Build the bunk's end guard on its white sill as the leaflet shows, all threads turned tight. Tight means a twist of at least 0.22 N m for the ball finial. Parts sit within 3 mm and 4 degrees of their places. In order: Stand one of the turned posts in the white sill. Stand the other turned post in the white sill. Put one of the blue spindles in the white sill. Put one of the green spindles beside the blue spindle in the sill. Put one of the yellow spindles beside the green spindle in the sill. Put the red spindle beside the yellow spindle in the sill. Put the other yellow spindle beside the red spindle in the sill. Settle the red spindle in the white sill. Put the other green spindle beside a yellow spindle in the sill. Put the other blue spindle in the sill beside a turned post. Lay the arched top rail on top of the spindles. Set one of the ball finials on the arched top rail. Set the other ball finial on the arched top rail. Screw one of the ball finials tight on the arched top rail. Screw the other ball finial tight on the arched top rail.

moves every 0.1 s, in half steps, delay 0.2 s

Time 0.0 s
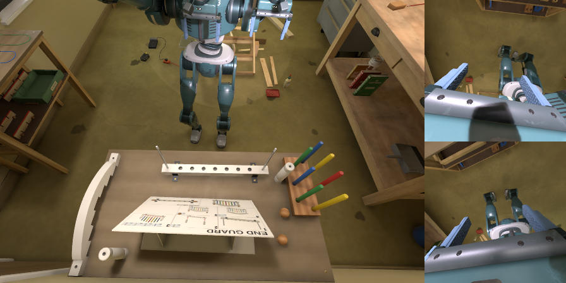C560 R492611424501600499401501516110e418570429 L555614433500600501401500515110e616570475

hold
B503501501
B512504504
B525507508
B537511511
B547514514
B554517517
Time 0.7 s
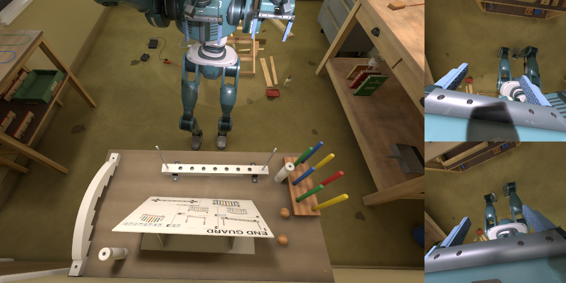C560 R494611418501600499401501514110e420570423 L557614427500600500401500514110e617570472

B560519519
B563520519
B563520519
B560519519
B555517517
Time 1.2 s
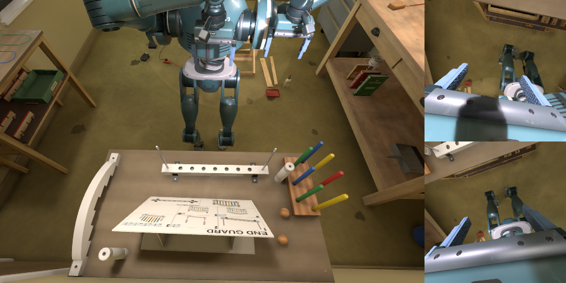C560 R505611386501600499400501508110e429570389 L567614399500600501400500508110e623570450

B548515515
B539512512
B527508509
B515504505
hold
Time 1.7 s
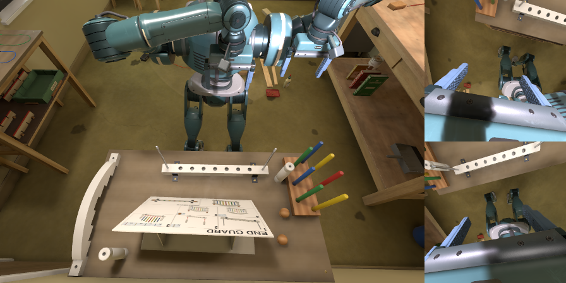C560 R515611360501600500400501502110e440570356 L577615376500600501400500502110e630570429

hold
hold
hold
hold
hold
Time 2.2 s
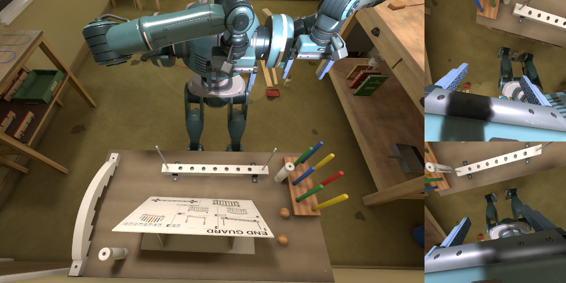C560 R516611358501600499400501502110e442570352 L577614375500600501400500501110e631570426

hold
E499501
E485512
E461531
E442546
E441547
E459532
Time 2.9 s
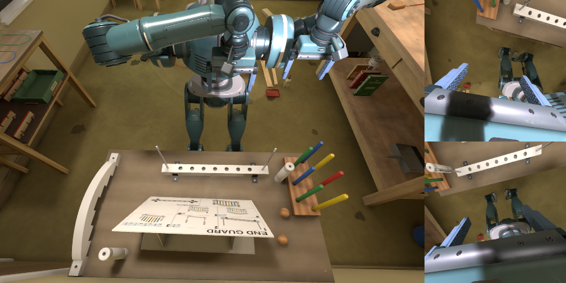C560 R516611358501600499400501502110e442570352 L577614375500600501400500501110e631570426

hold
hold
hold
hold
hold
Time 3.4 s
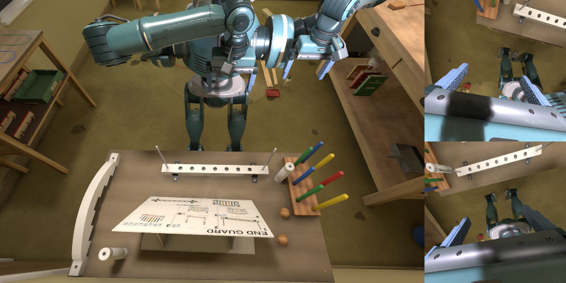C560 R516611358501600499400501502110e442570352 L577614375500600501400500501110e631570426

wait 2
L502500499500498502500
L505498495499496504500
L508498492497494505500
L511496488496490509500e509520506
L514496485495488511500e515528508
L519498480494484515500e517538506
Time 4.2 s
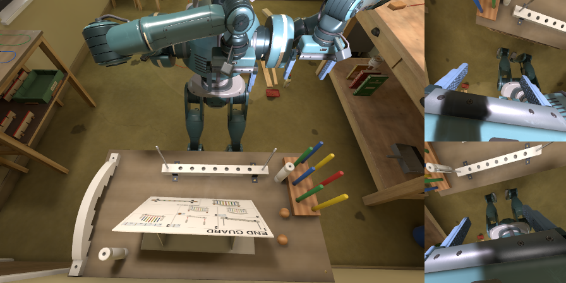C560 R516611358501600499400501502110e442570352 L578614374498600500400498499110e633572426

L522500476496482518500e519544505
L525500473497482520500e521550499
L526504469497482520500e522556493
L524508467497482522500e521562489
L523512462499482522500e519564480
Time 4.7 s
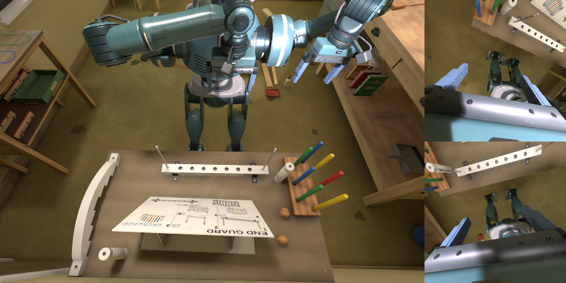C560 R516611358501600499400501502110e442571352 L583614369483598495403483485110e637583427

L520516457501484521500e519566472
L513522454504486519500e515564460
L506524450506488518500e511558451
L500526447507490516500e507550442
L493528443507492512500e501546434
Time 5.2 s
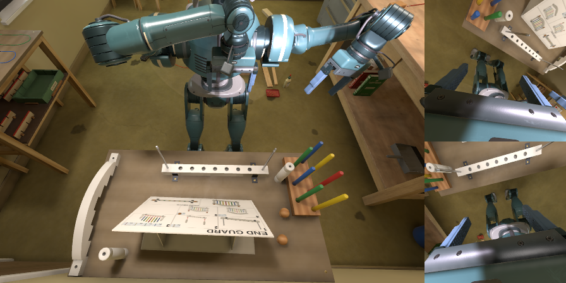C560 R516611358501600499400501502110e442570352 L589617358465593491411464471110e642600421

Re502498500 L485528441509494506500e495538427
L479526442510496502500e492524422
Re500498502 L473522440511498496500e484510418
L470524442510498492500e482500420
Re500498502 L470518446507498487500e477490425
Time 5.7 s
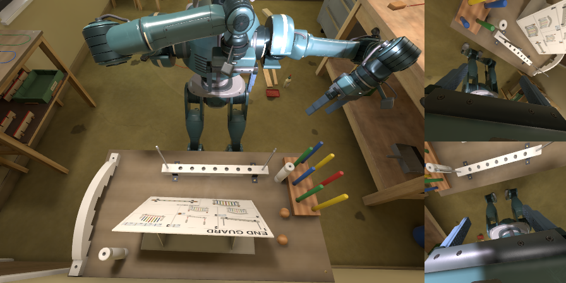C560 R516611358501600499400501502110e442570352 L586624343457590495417459462110e642611403

Re500498502 L471516450506498483500e475480431
L474512453505498479500e472472436
L477506456503496478500e470468442
L482504461503496478500e471464450
L488500464501496478500e473464459
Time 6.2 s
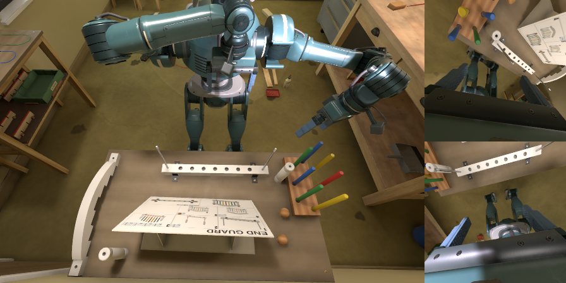C560 R516611358501600499400501502110e442570353 L579629329469595502413473458110e636607384

L491498467499494477500e473462465
L494496472497494479500e475460474
L499494477496494481500e480466481
L502494482498496483500e481472483
L501494486499496487500e486480489
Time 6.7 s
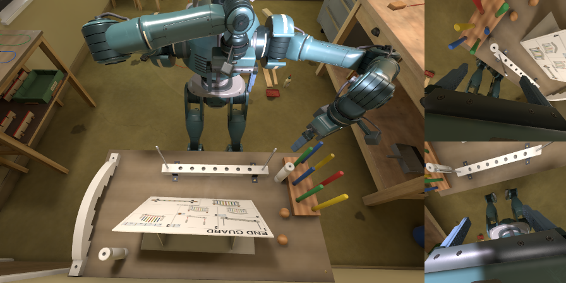C560 R516611358501600499400501502110e442570352 L575629320490599502412492454110e628597373

L500496490498498491500e491486494
hold
hold
hold
R486498489498510500460 L500522500500494500460
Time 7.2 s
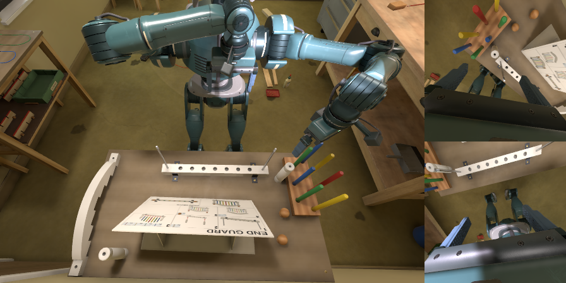C560 R516611358501600499400501502110e442570353 L576628317500600500413500451110e625592370

R473494475496520499460 L500548500500488500460
R460492462494528499460 L500574500500484498460
R453494456493534496460 L500588498500480498460
R447496453493536496467 L500596498500478500466
R448496451493536496500 L498598500500478500500
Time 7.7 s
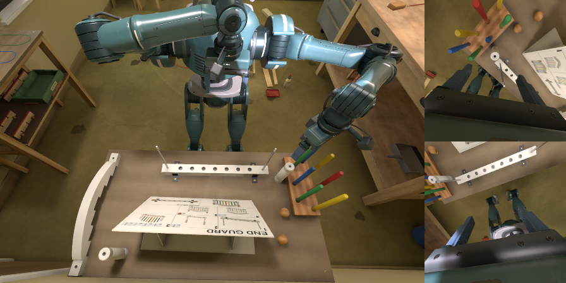C560 R511610354501600497401502514089e437570354 L576637317500600500416500445090e626596370

R450498451491538496500 L498588500500482500500
R449500453491538496500 L500576500500486500500e500518498
R449502453493536494500 L500556500500492500500
R449506453494536492500 L500536500498496500500
R449508453494538492500 L500518500
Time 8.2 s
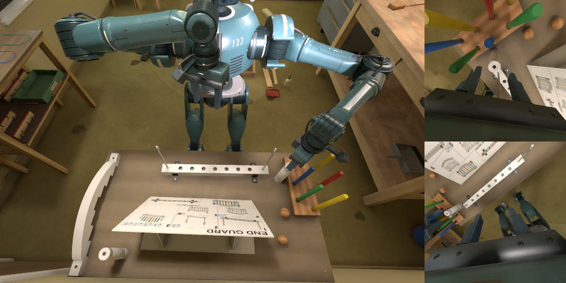C560 R498610341503599489412508546056e423571357 L576660317501600501427501432056e628604370

R449510453493538494500
R452512452492536492500
R452514452492536492500
R451516454494536490500
R451518454494536490500
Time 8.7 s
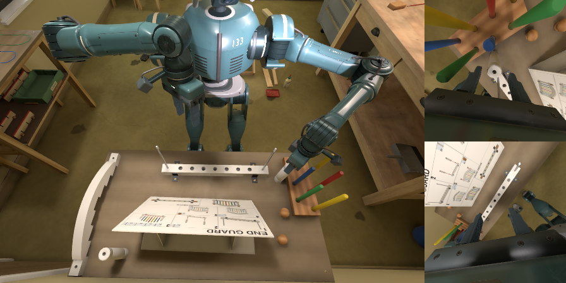C560 R484612328505598481433517572056e412575361 L576665317501600500428501430056e628605370

R454520452494536490500
R454520452494536490500
R453524454493536488500
R453526454493536488500
R453528454495534486500e476518515
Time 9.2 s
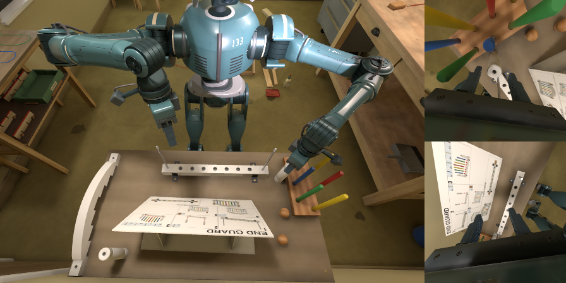C560 R472616316507596474462526589056e403581364 L576665317501600500428501430056e628605371

R453530454495534486500
R453530454493536486500
R455530455495536486500
R455532455495534485500
R454532452495534485500
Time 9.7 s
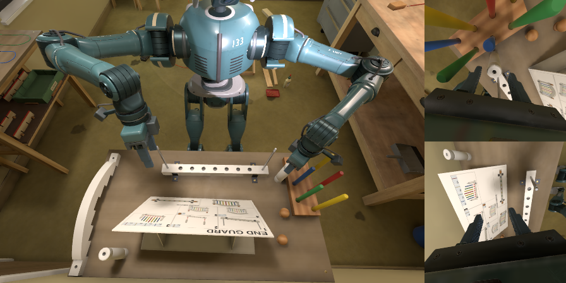C560 R459624303509594466496534594056e396587368 L576665317501600500428501430056e628605371

R453532454495534485500
R455530455493534484500
R455530455493534484500
R454530452496534483500
R454530452496534483500
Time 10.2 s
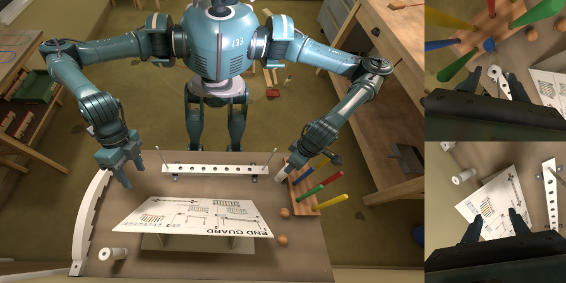C560 R447632291511591459530536588056e393593370 L576665317501600500428501430056e628605371

R456532453496534481500
R457532455494532480500
R458530453494532480500
R460530454496532481500e504512493
R463532454496532481500
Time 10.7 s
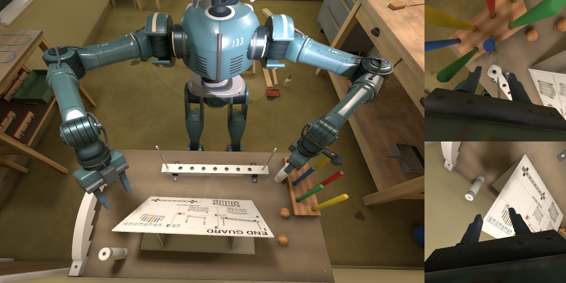C560 R435640279513587453561531573056e391599370 L576665317501600500428501430056e628605371

R464532453496532481500 L500500500
R466534453495532478500
R470534452495530478500
R472534452497530479500
R480534454497528479500
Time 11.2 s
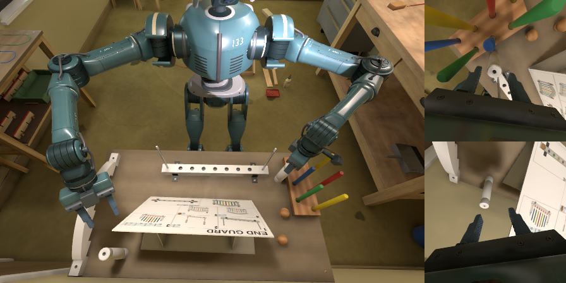C560 R425649266514583446584519551056e393604367 L576665317501600500428501430056e628605370

R487534458497528479500
R496530464498522483500
R501524471498516489500
R505524479497508493500
R504526482
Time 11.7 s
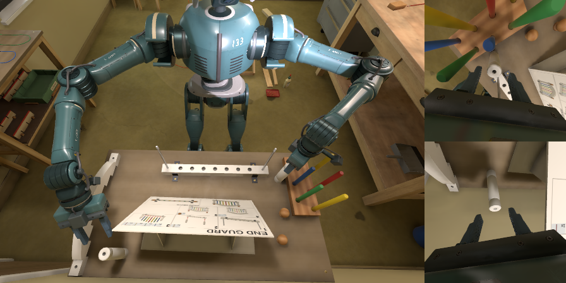C560 R420658255515579441596502528056e398610361 L576665317501600500428501430056e628605370

R503518488
R501506496500500500500
R500498500
hold
R500502498 L500502500
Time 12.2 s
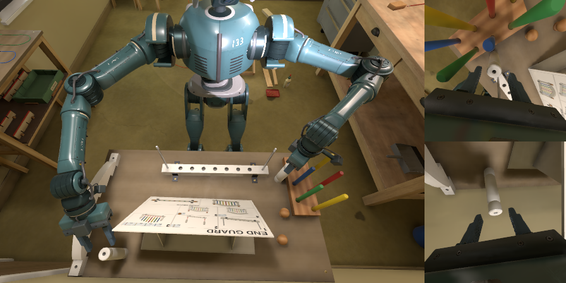C560 R421663251516578439597499525056e402613358 L576665317501600500428501430056e628605370

R503516486 L500518502
R506530475502500500488 L501534502502500500488
R507540471 L501544502
R506542473 L502544500
R505536479 L500536500
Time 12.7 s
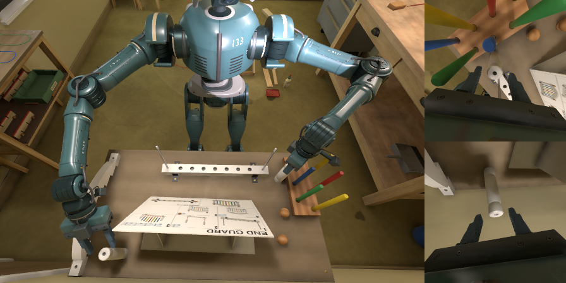C560 R422665248516578440597499525054e405615356 L576669317501600500428501430055e628607370

R506528485 L500526500
R502516492 L500514500
R501506496
hold
R500500500500500500460 L500500500500500500460
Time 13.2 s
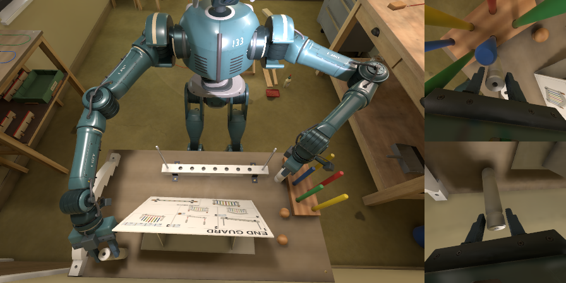C560 R423674243516579440597499525044e414620351 L576677317501600501428501431044e627610370

R500498500500500500460 L500500500500500500460
R500498500500500500460 L500500500500500500460
R500500500500500500466
R500496500 L499498498
R500472502 L496486481
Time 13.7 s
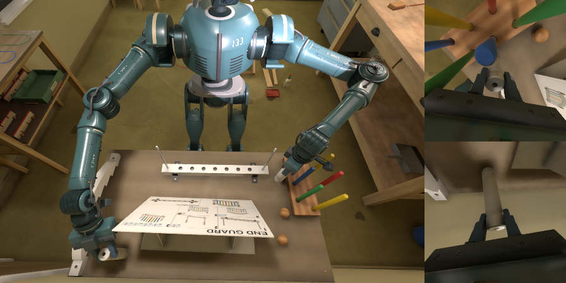C560 R423674243516579440597499525034e414620351 L576677317501600501428501431033e627610370

R497444505501496502500 L492468463500498500500
R494418519503490503500 L492446465498494500500
R495404532504482501500 L490428479498490500500
R496398544504478501500 L491408494500484500500e495464497
R503400550504476501500 L488398506500480500500e494456499
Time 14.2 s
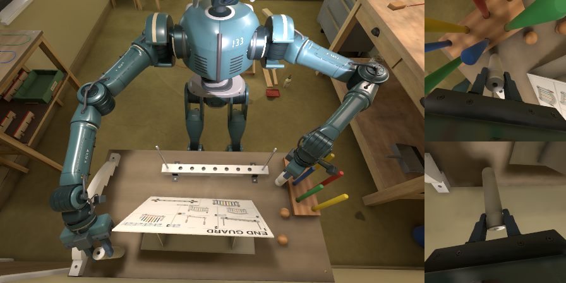C560 R423664245517579441596500528033e410615352 L575671312501600501429501429033e625608367

R508404555504476501500 L489394510500478500500
R512410562502476500500 L489394512500478500500
R518416572502478500500 L488394509500480500500
R525422580502478499500 L485394511500480500500
R529432585502476499500e460474550 L485396513500478500500
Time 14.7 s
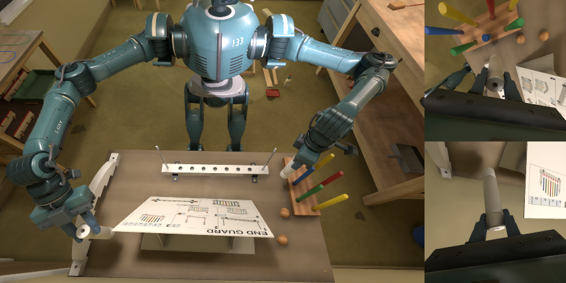C560 R423638258527581448588501547033e399603361 L572645312501600500443500418033e623598366

R535440588502476499500 L484398515500478500500e480452497
R540446592500478498500 L479408518500480500500e478440505
R546454595500478498500 L474422523500482500500e479434511
R547458597500478498500 L464446533500484500500e482442514
R551462596500478498500 L456470539500484500500e486462509
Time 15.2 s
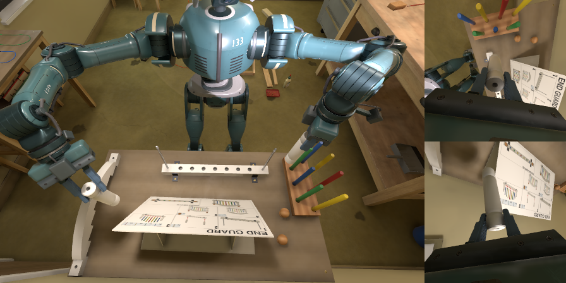C560 R431621281537581455577500563033e388598374 L568618315501600500460500408033e619585366

R554468595499478498500 L461492536500486500500e491482504
R558472596499478496500 L469504526500492500500
R560478594499478496500 L482516514502496500500
R561482590499478496500 L492522506
R554488576499482498500 L500516500
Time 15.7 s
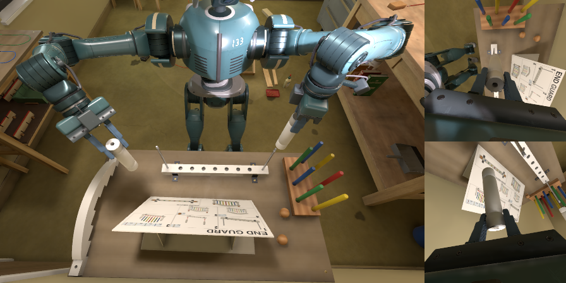C560 R444611306546580462564500577033e382598385 L558611324502600500472500404033e615576368

R544496559499486498500 L500506498500500502500
R528508537 L500500500
R514518520500496498500
R504514507 L500500500
R502506500
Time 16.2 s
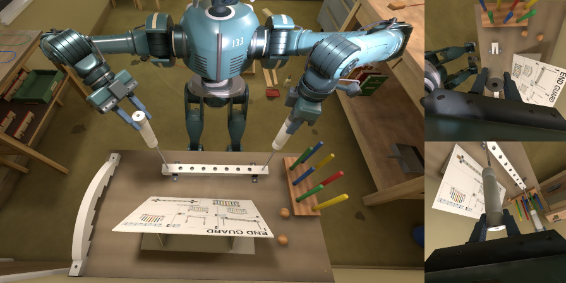C560 R456609324552579467552501585033e379598390 L557614325501600500473500404033e616577367

hold
hold
R500516500 L502516500
R500530498e499502506 L504530499
R500534498 L504534499
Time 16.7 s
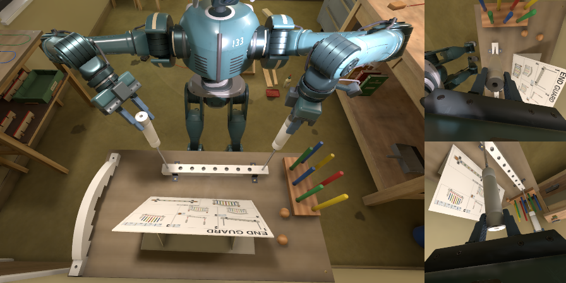C560 R457611325553578468552500586033e379599391 L557614325501600500473500404033e616577367

R500532500 L502532499
R500548502 L500546500
R500566500 L500566500
R500582500 L499582498e509526496
R500590500 L499590498
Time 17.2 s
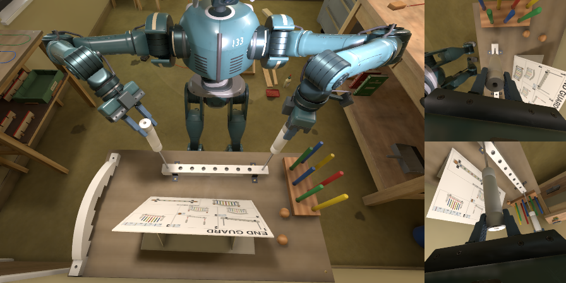C560 R457620324553578467552501586033e378602393 L558623325501600500472500404033e618581367

R500594502 L500594498
R500596502 L500596498
R500594502 L500596498
R500592502 L500592498e500532490
R500578502 L500578498500498500500e498522491
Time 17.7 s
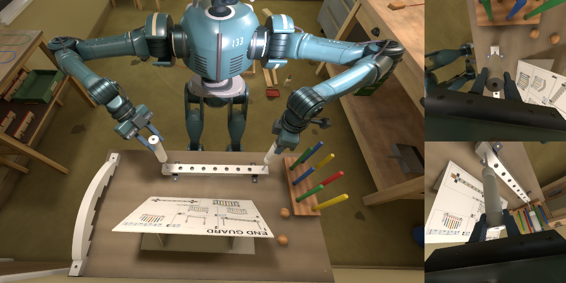C560 R457644324553578467552501586033e376608397 L558647325501600501472501404033e620590366

R501562502 L501562496
R501542502 L501542496
R501528502 L501526496
R501514502 L501512496
L501504496
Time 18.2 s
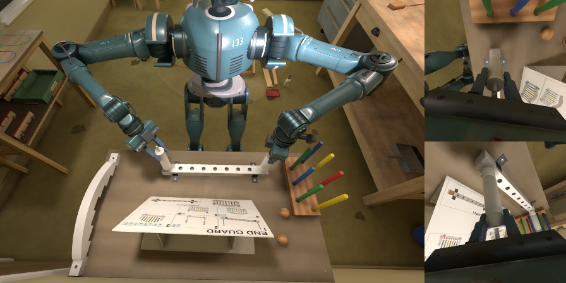C560 R457663324553578467552501585033e376612397 L558666325501600501473501404033e620597363

R501500502
hold
R501500502502498500515 L501498496500500500515
hold
hold
hold
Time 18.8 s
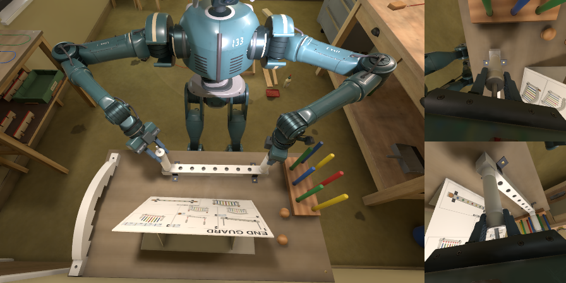C560 R457665324553578468551501586035e376612396 L558668325501600500472501404035e620598363

R499494498 L500496500
R499472498 L500476500
R498448500500500502500e498482501 L502454500500500500486
R493438503498494508500 L511446496500504500500
R487438503497488514500 L525452489500506500500
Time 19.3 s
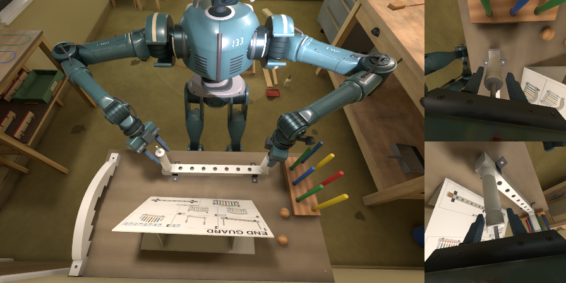C560 R457663324553579468551500586048e376612396 L558666324501600501473501404048e620597363

R479442503495480519500 L546458478500512500500
R470444503496474524500 L565458470500516500500
R464448506496472526500 L580462465500518500500
R457450508496472526500 L587466463500520500500
R451456509498472526500 L583476462500520498500
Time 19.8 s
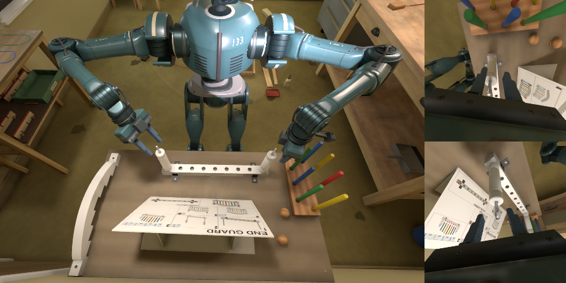C560 R453647325546585472539509592048e377607396 L567653320500600500465501406034e624594368

R449460509500470525500 L574486466500518498500
R445466508500470525500 L555496474500512500500
R442468509501470523500 L539502482498508500500
R438470510501468523500 L523514491
R436474512503468523500 L509522496500502498500
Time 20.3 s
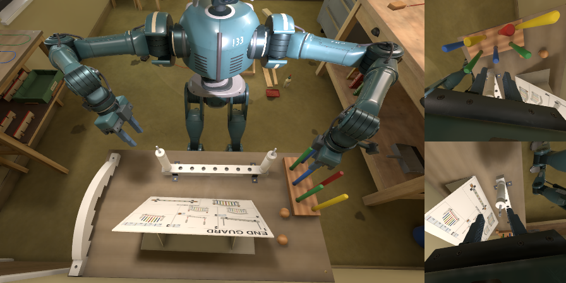C560 R440635328531593481510517598048e377604395 L587648311500600501451501413034e628595373

R434478511505468524500e501486502 L502518499
R430478510505468522500 Le498498500
R427480512506468520500
R427484514508470520500
R431486513508470518500
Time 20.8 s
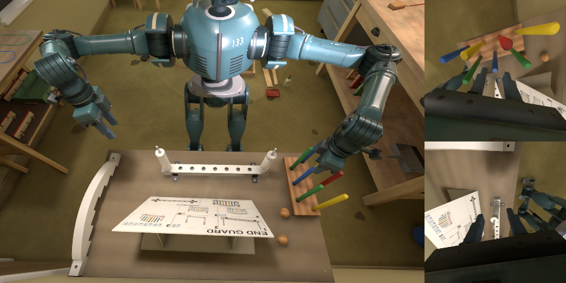C560 R423628331515598490478513597048e377601396 L590651310501600501449501414034e629597374

R438488510507472516500
R453492508506480512500
R468496505504488509500
R485498503503494505500
hold
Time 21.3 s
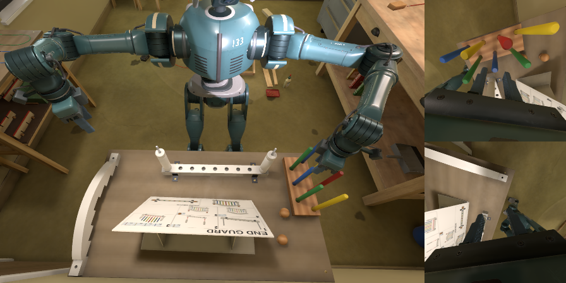C560 R406625334502600499454502589048e377601397 L590651310501600501449501414034e629596374

hold
L500518500
L502536500500500500492
L502546500
L500544498
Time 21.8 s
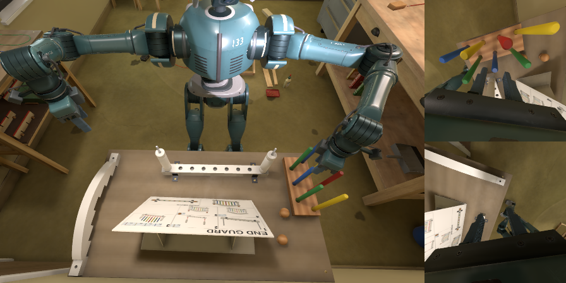C560 R404624334500600500452500588048e377601397 L590652310501600500449501414034e629597374

L500536498
L500528500
L500514500
L500506500
L500500500
